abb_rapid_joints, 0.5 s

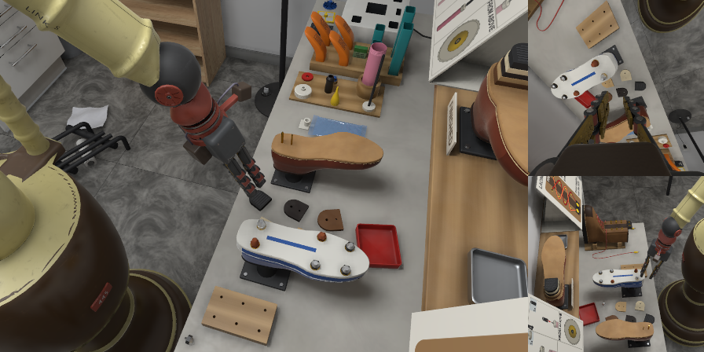R joints -32 -4 25 121 3 20 139, 437 261 266, 26 18 -95, -92 35 -19, 30. Torso joints 259. Camera 634 -109 854, -23 54 -81, 92 39 -1
MoveAbsJ [-32.0,-4.3,24.8,120.9,3.0,19.7,138.7], vmax, fine, tool0;
g_MoveTo 29.6;
Set_torso [258.7];

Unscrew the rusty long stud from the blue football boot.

MoveAbsJ [-22.3,9.3,22.3,108.8,0.4,38.5,135.8], vmax, fine, tool0;
